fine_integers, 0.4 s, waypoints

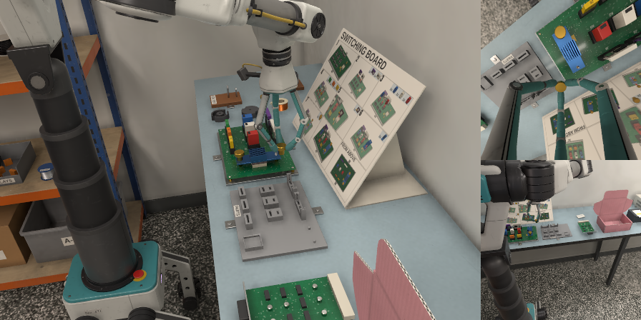R 538 -203 82, 0 0 -100, 87 49 0, 20, tips 0 -16 199, 13 8 199, -15 9 199. Base. Camera 388 -1090 616, 5 84 -53, 99 -12 -9
53843,-20269,8239,-15864,-27060,7,1958,0,-1607,19875,1341,798,19942,-1460,853,19914,0,0,0

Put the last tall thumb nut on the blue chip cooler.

53691,-17852,8224,-14078,-28054,4,461,0,-515,19532,-157,-71,19362,81,-29,19334,-1,-10,1
